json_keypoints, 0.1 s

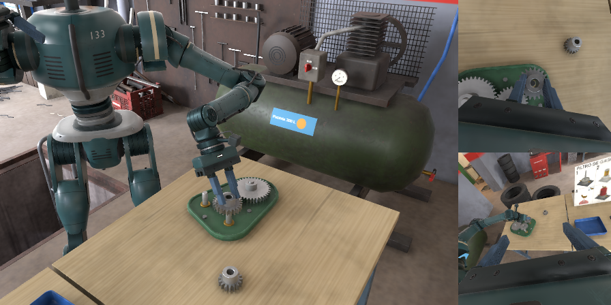R 357 -84 469, 47 72 -50, 79 -60 -11, 110. L 491 335 95, 50 19 -84, 38 -92 1, 33. Base. Camera 1238 142 671, -84 22 -50, 25 97 0
{"right": {"points": [300.3, -170.4, 529.1, 305.5, -44.9, 475.9, 408.6, -122.7, 461.2]}, "left": {"points": [431.0, 312.0, 195.8, 501.3, 310.7, 94.9, 480.8, 360.1, 94.2]}, "base": [0.0, 0.0, 0.000]}

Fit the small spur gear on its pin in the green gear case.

{"right": {"points": [299.8, -170.8, 529.2, 305.0, -45.2, 476.0, 408.1, -123.0, 461.3]}, "left": {"points": [431.1, 312.2, 193.8, 495.1, 326.4, 92.9, 487.5, 344.9, 92.6]}, "base": [0.2, 0.0, 0.000]}
